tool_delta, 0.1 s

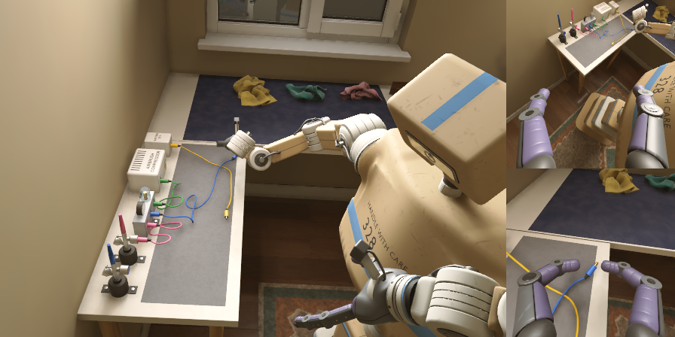R -16 870 1214, -9 57 81, 99 0 11, 29, tips 0 -23 130, 0 22 131. L 158 556 391, -41 71 57, 69 -18 71, 126, tips 0 75 146, 0 -74 147. Base. Camera 945, 4 63 78, 100 -6 0

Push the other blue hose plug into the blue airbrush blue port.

R492500509500500500499i500500500 L500500500500500500500
